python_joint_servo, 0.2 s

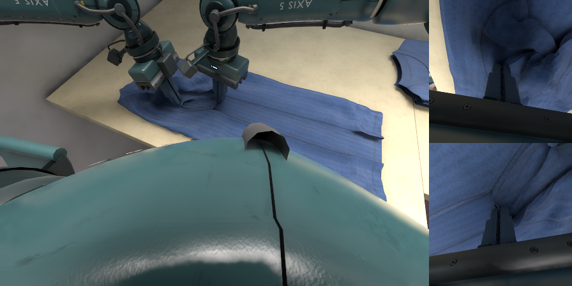R joints 101 2 -104 88 -78 77 -74, 413 66 808, 0 0 -100, 40 92 0, 2. L joints 108 58 -115 119 -72 64 134, 382 178 809, -7 -31 -95, 98 -18 -1, 3. Torso joints 247. Base. Head 12 62. Camera 92 13 1156, 46 10 -88, 21 -98 0
right.servo_j([1.770, 0.037, -1.817, 1.529, -1.362, 1.350, -1.283])
right.gripper.move(0.002)
left.servo_j([1.893, 1.008, -2.010, 2.070, -1.252, 1.122, 2.331])
left.gripper.move(0.003)
torso.move(0.247)
base.move(0.000, 0.000, 0.000)
head.move(0.208, 1.082)

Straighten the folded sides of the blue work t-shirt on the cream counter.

right.servo_j([1.774, 0.038, -1.814, 1.529, -1.359, 1.353, -1.284])
right.gripper.move(0.000)
left.servo_j([1.897, 1.008, -2.006, 2.069, -1.247, 1.128, 2.330])
left.gripper.move(0.005)
head.move(0.208, 1.080)
